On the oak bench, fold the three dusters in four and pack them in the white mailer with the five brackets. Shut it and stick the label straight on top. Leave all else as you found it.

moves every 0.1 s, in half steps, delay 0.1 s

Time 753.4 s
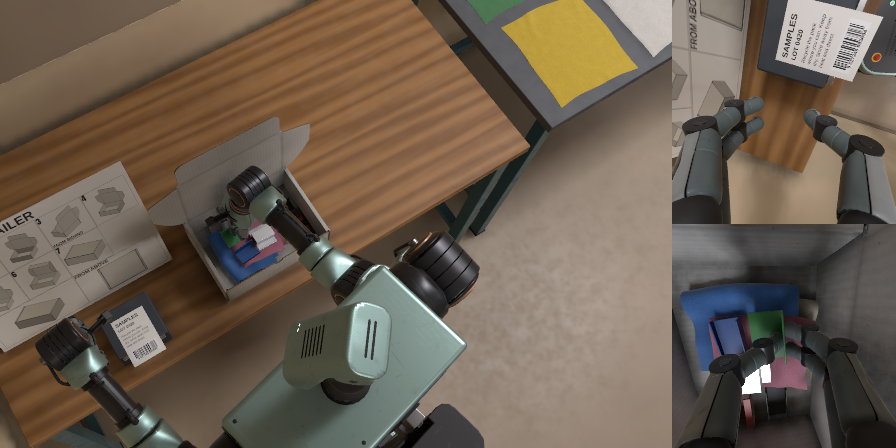C568 R464901411478597502444486582000t500493645i512507646m488507646e535843355 L397878336493597522569521431041t500529646i512471647m488471647e455845269

R502508499
R502510499
R502510499
R502508499
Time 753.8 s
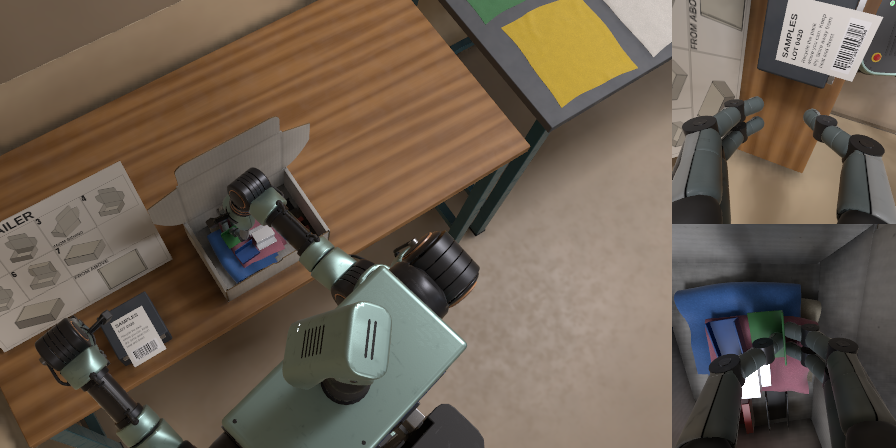C568 R464904411478597502444486582000t500493645i512507646m488507646e535843356 L397878336493597522569521431041t500529646i512471647m488471647e455845269

R501508497
R501506497
R501504497
R502502499
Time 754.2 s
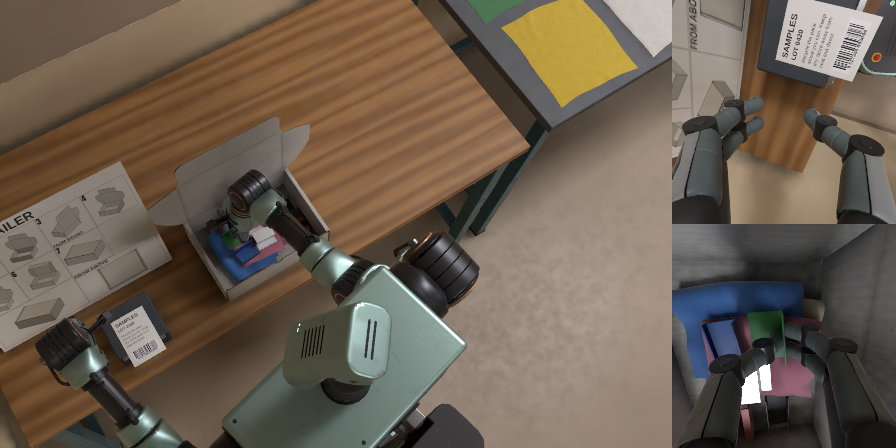C568 R464905411478597502444486582000t500493645i512507646m488507646e535843356 L397878336493597522569521431041t500529646i512471647m488471647e455845269

hold
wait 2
R502500499i500490495
Rt500507496i500495497m500495497
R502502499t500497499i500504499m500503499
